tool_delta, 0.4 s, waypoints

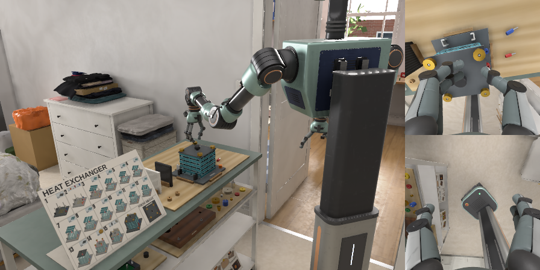R 571 632 1529, 0 100 -1, 91 0 -42, 126, tips 0 -80 143, 12 78 144, -12 79 144. L -53 574 1572, 0 100 0, 76 0 65, 31, tips 0 24 145, 12 -24 147, -12 -23 146. Base. Camera 759, -1 33 94, 100 3 0

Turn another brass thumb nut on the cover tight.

R500499500t500501500i500500500m500499500 L522514522500501418499t500500500i500501498m500500500 B500500500
